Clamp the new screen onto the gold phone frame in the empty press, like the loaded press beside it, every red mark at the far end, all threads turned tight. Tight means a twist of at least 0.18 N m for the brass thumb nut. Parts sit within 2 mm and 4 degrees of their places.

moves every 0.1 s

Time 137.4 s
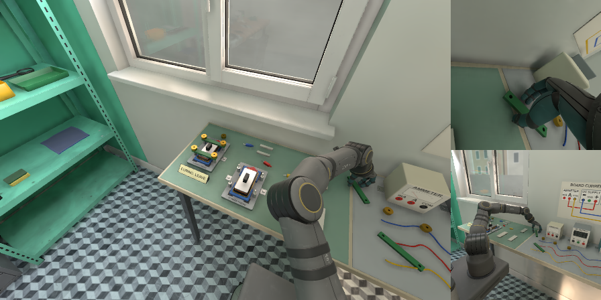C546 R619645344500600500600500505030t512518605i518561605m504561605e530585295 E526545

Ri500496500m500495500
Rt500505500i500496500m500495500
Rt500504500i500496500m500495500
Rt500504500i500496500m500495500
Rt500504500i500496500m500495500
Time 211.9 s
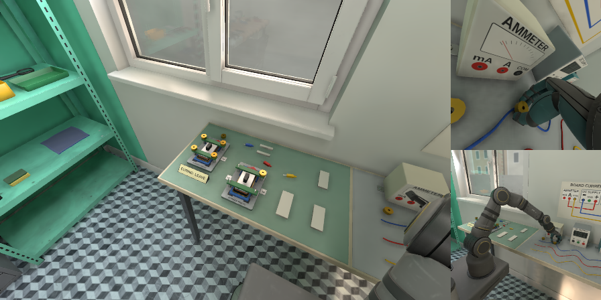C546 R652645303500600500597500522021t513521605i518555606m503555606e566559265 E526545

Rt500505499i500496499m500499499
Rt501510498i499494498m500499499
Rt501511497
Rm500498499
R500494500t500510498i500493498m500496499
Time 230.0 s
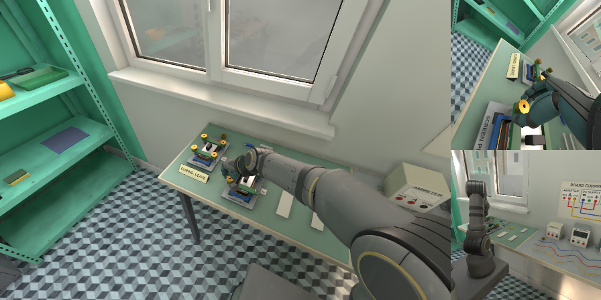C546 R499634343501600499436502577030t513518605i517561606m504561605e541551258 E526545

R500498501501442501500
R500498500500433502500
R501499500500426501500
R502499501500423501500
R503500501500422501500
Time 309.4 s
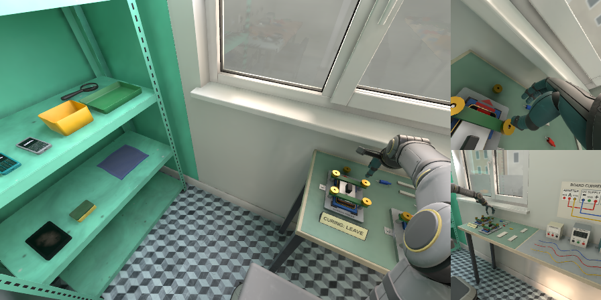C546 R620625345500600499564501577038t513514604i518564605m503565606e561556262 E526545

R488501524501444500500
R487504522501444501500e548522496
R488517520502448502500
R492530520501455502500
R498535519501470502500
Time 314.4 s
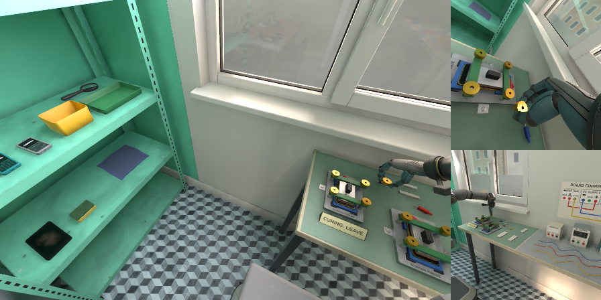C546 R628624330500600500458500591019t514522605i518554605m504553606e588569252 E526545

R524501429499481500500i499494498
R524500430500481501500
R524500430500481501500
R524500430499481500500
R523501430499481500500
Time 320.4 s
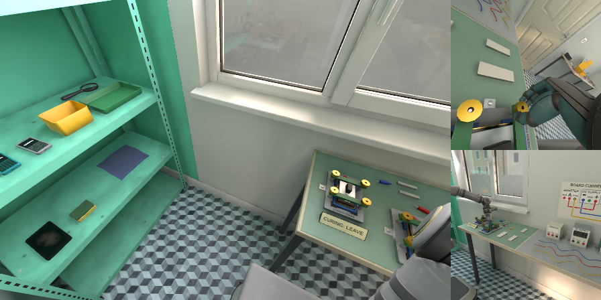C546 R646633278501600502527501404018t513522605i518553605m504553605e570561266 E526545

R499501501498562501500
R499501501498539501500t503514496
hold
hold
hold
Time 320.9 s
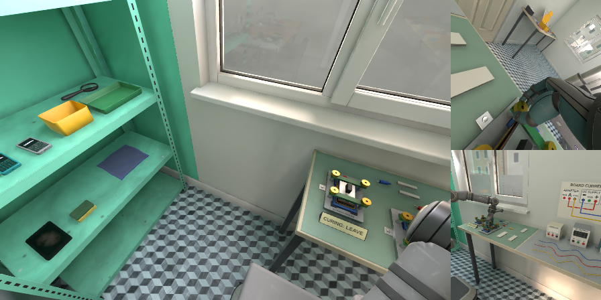C546 R645633278501600500472500404018t514522604i518554605m504552605e580572271 E526545

hold
R500501502500497501500t500507498i499497499m500496499
R499500502500492501500t499500500i500499500m500499500
R499500502500481501500t500499500i500501500m500501500
R500500502499468500500t500498500i500501500m500502500
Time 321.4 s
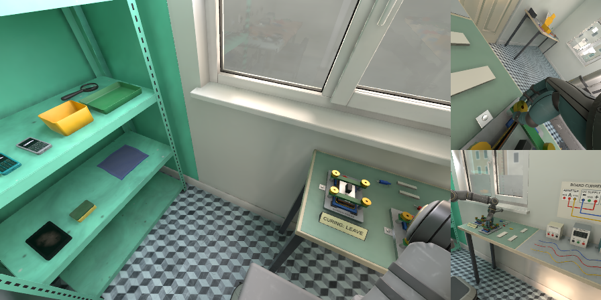C546 R645633278500600501479501402021t514521605i518555605m504553605e579570271 E526545

R500500502499452500500t500498500i500502500m500503500
R500500502499440500500t500497500i500502500m500503500
R500500501500433500500t500497500i500504500m500504500
R500500501500430500500
R500500501500429499500i500502500m500501500
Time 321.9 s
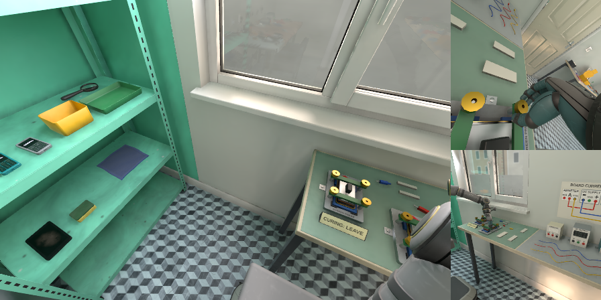C546 R645633278500600500556500417029t514517605i518560605m504558605e565557262 E526545

R499500501500429499500m500502500
R499500501500431499500t499500500m500502500
R499500501500434500500i499500500
R500500501500442500500i499501500
R501499500500450499500t499501500e499496476
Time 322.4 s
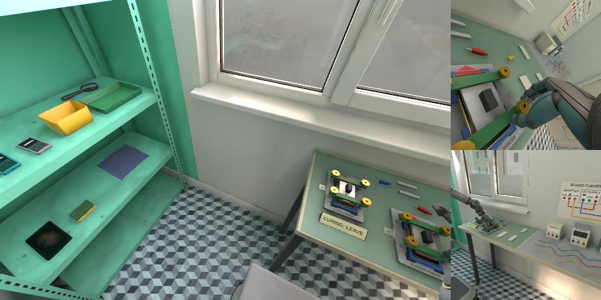C546 R644634279499600500600501499031t513517604i518560605m504560605e556550247 E526545

R502499499501457499500
R502499499500459499500
R502499500500458499500e513502482
R502499501500457499500
R502498501501454500500
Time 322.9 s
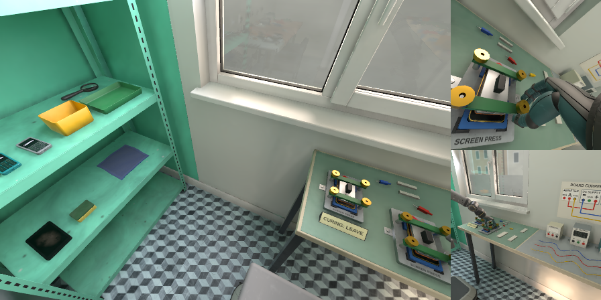C546 R645634278500600499583501556030t513518605i518561605m504560605e559550239 E526545

R501498501501447500500
R501499501501438500500e541517477
R501499501501432500500
R501499500501429500500
R501500499501429500500
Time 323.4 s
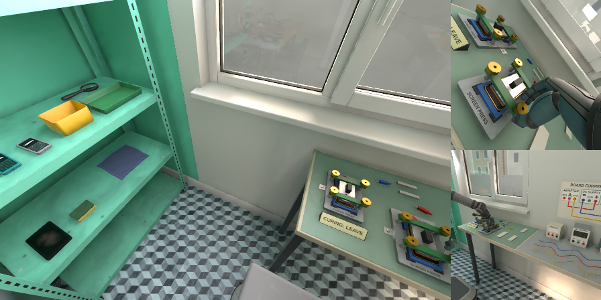C546 R645633279500600499512500599030t513518605i518561605m504560605e576557231 E526545

R500501498500429500500
R500501499500430500500
R500501499500433500500
R500500499500452501500
hold
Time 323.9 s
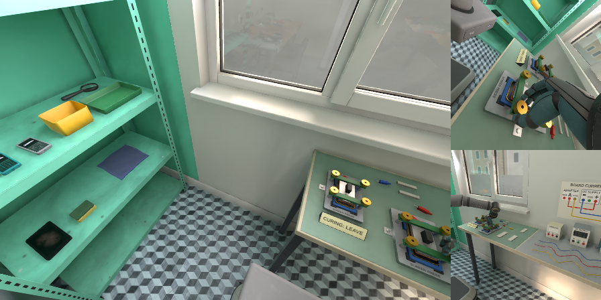C546 R645633279500600501426500567030t513518605i518561605m504560605e595574234 E526545

hold
hold
hold
Rt500503500i500497500m500497500
R500500500500501500500t500505500i500495500m500495500
R500500500500502500500t500505500i500495500
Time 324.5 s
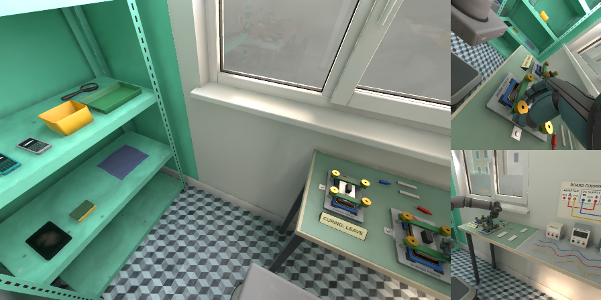C546 R645633278500600500421500561026t513520605i517559605m504558605e596576235 E526545

R500500500500504500500t500505500i500495500m500495500
R500500501500510500500t500499500i500495500m500495500
R500500501500518500500t500501500i500499500m500499500
R500499501500531500500t501508498i500496499m500499499
R500500500500544500500t502516496i500493497m500498498
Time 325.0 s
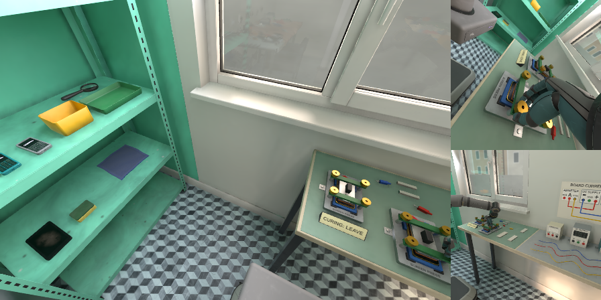C546 R645633278500600500433500574021t512521605i518555606m504555605e593572233 E526545

R499499501500557500500t502517495i500491497m500496498
R499499501500566500500t501513497i499492498m500497499
R499499501500572500500t502512497i499493498
R500499501500575500500t502514496i499492498
R500500501500575500500t503516495i499491497m500496499
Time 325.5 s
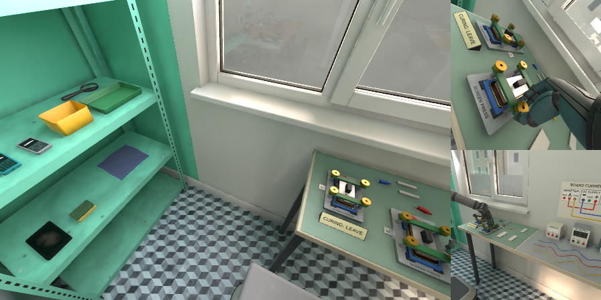C546 R645633279500600500518500598019t511523604i518554605m503554605e574556231 E526545

R500500500500573500500t504518494i499490496
R500500500500564500500m500495498
R500499501500553499500t504516495
R500499501500544499500i500488497
R500499502500540499500e485498518
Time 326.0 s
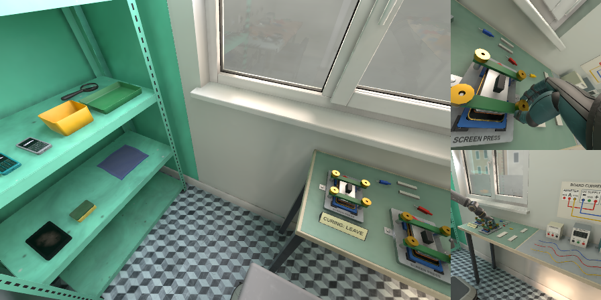C546 R645634278499600500588501548018t513525604i518556605m503555605e558550239 E526545

R500499502500539500500
R500499502500540500500t501515496i499487496
R501499501499541500500e498502520
R501499501498547499500
R501499501498557499500
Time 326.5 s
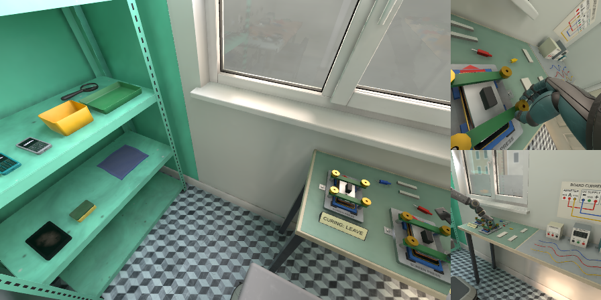C546 R645633279499600502600501492018t512525604i519556605m503555605e556550247 E526545

R501499500498567499500
R501499500498573499500
R501499500498575500500
R500499500498575500500
R500500500499575500500
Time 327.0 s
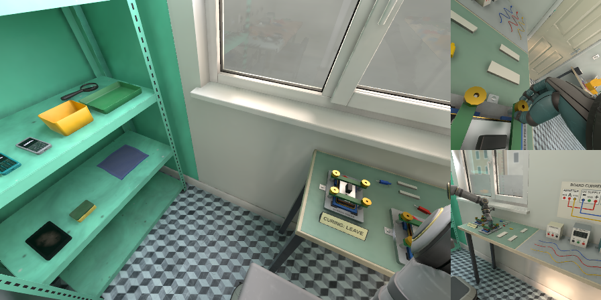C546 R645633278500600501547501412018t512524605i519555605m503554605e566559264 E526545

R499500501499575500500t503516494
R499500501500562501500
R499500501500538501500
hold
Rt502510497i498491497m501497499
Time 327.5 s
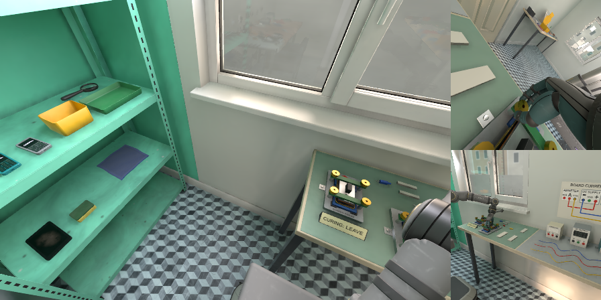C546 R645634278500600500473500404018t513524604i519555605m503554605e579573272 E526545

R499499501500501500500t502511497
Rt502513497i499489497m501496499
Rt501515496
R499499500500499500500t500512497i499490497m500497499
R499499500500496500500t500504499i499497499m500499499
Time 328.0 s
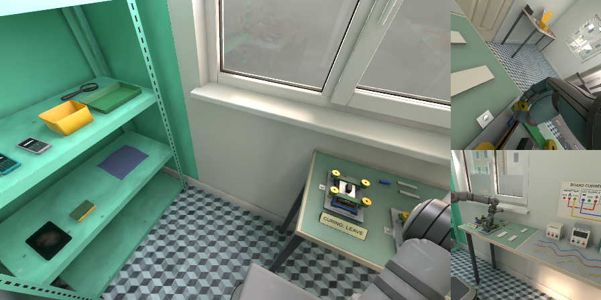C546 R645633278500600500471500404019t514524604i518556605m504554605e580573272 E526545

R499499500500492500500t500499500i499500500m500501500
R499499501500481500500t500499500i500501500
R500499501500468500500t500498500i500502500m500502500
R500499500500452500500t500498500i500502500m500503500
R500500500500440500500t500496500i500503500m500504500
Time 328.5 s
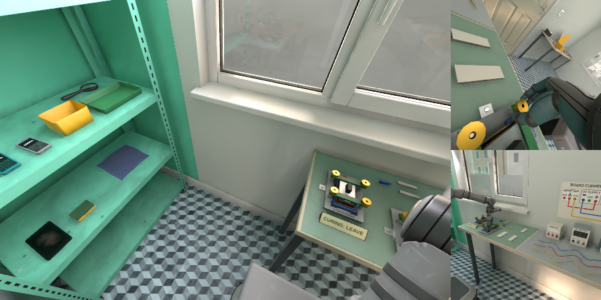C546 R645633278500600500510500401024t514521604i518559606m504557605e574567271 E526545

R500499500500433500500
R500500500500430500500t499498500
R500499501500429499500t499499500m500502500
R499500501500429499500
R499500501500431499500
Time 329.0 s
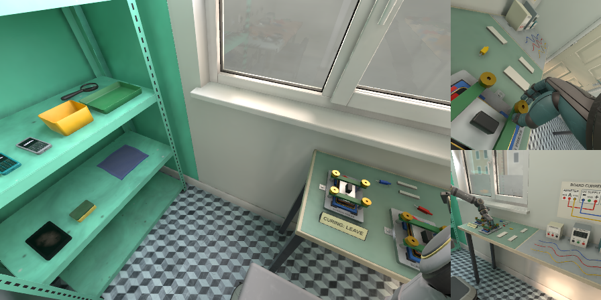C546 R645633279500600500589500455030t514518604i518561606m504561605e560553256 E526545

R499501501500434500500
R500500501500442500500
R501499500501451499500t499500500e499496475
R502498499501458499500
R502498498500461499500
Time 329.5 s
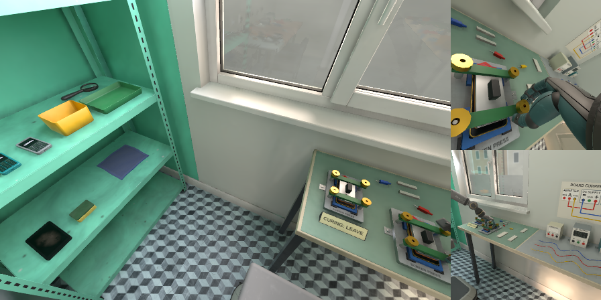C546 R644634278499600500596501529030t513518604i518561606m504561605e556549243 E526545

R501499500500460500500e513502483
R501499501500457500500
R502499501501454500500
R501498501501447499500
R501499501502439499500e540516479
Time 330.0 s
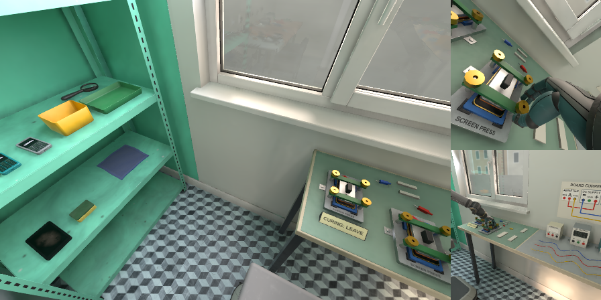C546 R645633278500600499559501581030t513518604i518561606m504561605e563551237 E526545

R501499501501433499500
R501499500501430500500
R501500499500429500500
R501500499500429500500
R501501498500429500500
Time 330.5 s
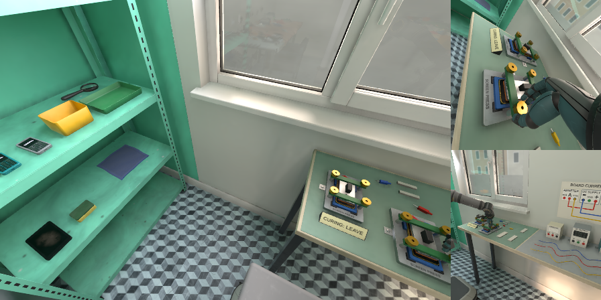C546 R645633279501600500464500593030t513518604i518561606m504561605e584563231 E526545

R500501499500432501500
R500501499499450501500
R500500500499472501500
hold
hold
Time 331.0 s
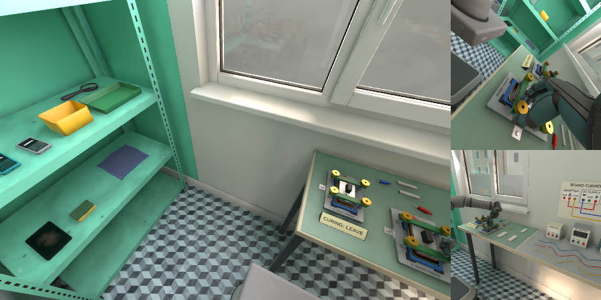C546 R645633278500600500421500561030t513518604i518561606m504561605e596576236 E526545

hold
hold
R500500500500501500500t500505500i500494500m500495500
hold
R500500500500502500500t500505500i500494500
R499499501500504500500t500499500i500493500m500495500
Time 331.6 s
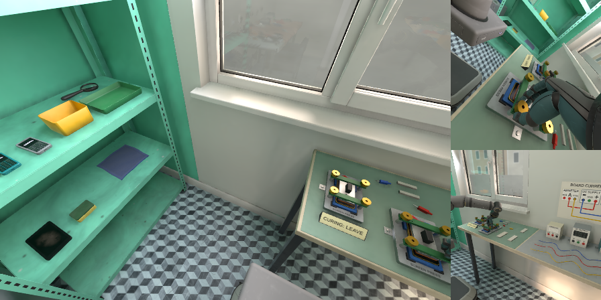C546 R645633278500600500421500562022t513521605i518556606m504556605e596575236 E526545

R499499501500510500500t500499500i500498499m500495500
R500500501500518500500i500499499m500495500
R500500500500531500500t500504499i500495499m500500499
R500500500500544500500t501511498i500491498m500499499
R500499500500557500500t501516496i499488497m500497498
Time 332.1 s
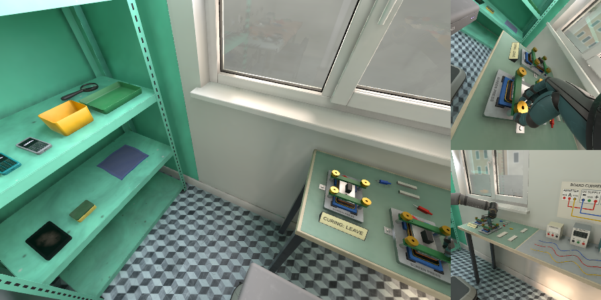C546 R645633279500600500450500587020t512521604i518553606m504554605e591569233 E526545

R500499501500567500500t502514497
R500499501500572500500
R500500500500574500500t503515496i499489497
R500500500500575500500t504517495i499488496m500496499
R500500499500573499500t504518495i499487496
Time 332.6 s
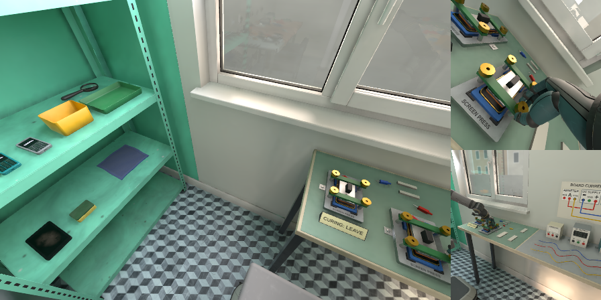C546 R645633279499600500549501587018t511522604i518553606m503554605e569554234 E526545

R500500499500563499500t505518495i499486495m500495498
R500500499500552499500
R500500500500543500500t504516495
R499500501500539500500e486497517
R499500501500539500500
